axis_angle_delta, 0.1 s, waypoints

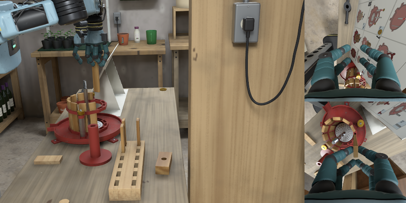R 418 48 279, 0 0 -100, 67 74 1, 4, tips 19 -9 130, 19 11 131, -19 6 130, -19 -4 130. L 362 339 230, 0 0 -100, 100 -1 0, 21, tips 18 19 131, 19 -18 131, -19 -19 131, -19 19 131. Base. Camera 387 -1365 596, 16 93 -33, 98 -18 -3

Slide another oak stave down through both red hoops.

right position: 0.0 -0.1 -2.0; rotation: -0.73 0.67 -0.10 0.4; gripper: 0.0; thumb: 0.0 1.2 -0.6; index: 0.0 -2.0 -1.0; middle: 0.0 -1.7 -0.9; ring: 0.0 1.8 -1.0
left position: 0.0 0.0 0.0; rotation: 0.16 0.18 0.97 0.4; gripper: 2.1; thumb: 0.0 0.0 0.0; index: 0.0 0.0 0.0; middle: 0.0 0.0 0.0; ring: 0.0 0.1 0.0
base: 0.0 0.0 0.0
